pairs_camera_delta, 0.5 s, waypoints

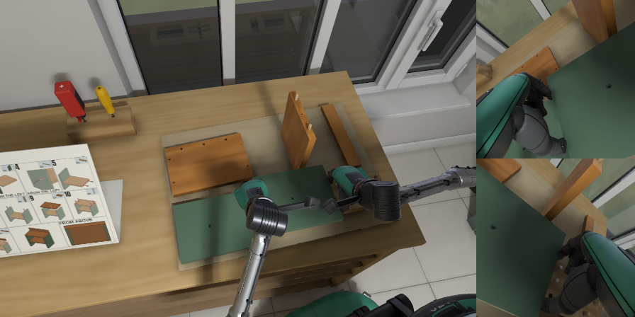R 253 94 853, 1 50 87, -20 -85 49, 45, tips 10 5 124, 12 86 125, 7 44 73, -10 40 65, -21 39 59. L 55 122 835, 6 49 87, 25 83 -49, 43, tips 7 -8 124, 12 -90 125, 6 -43 73, -10 -40 64, -21 -39 58. Base. Camera 880, 1 -50 -87

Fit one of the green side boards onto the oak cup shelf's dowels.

R: position x=-1 y=-50 z=-108 rotation rx=-0.2 ry=-1.1 rz=-0.7 grip=-1 thumb thumb_x=+5 thumb_y=+0 thumb_z=+1 index index_x=+3 index_y=+0 index_z=+0 middle middle_x=+0 middle_y=+0 middle_z=-1 ring ring_x=+0 ring_y=+0 ring_z=+0 little little_x=+0 little_y=+0 little_z=-1 | L: position x=+14 y=-52 z=-105 rotation rx=+0.2 ry=+1.1 rz=+0.8 grip=+1 thumb thumb_x=+8 thumb_y=+1 thumb_z=+1 index index_x=+3 index_y=+2 index_z=+1 middle middle_x=+0 middle_y=+0 middle_z=+0 ring ring_x=+0 ring_y=+0 ring_z=+0 little little_x=+0 little_y=+0 little_z=+0 | base forward=+0 left=+0 turn_left=+0.0
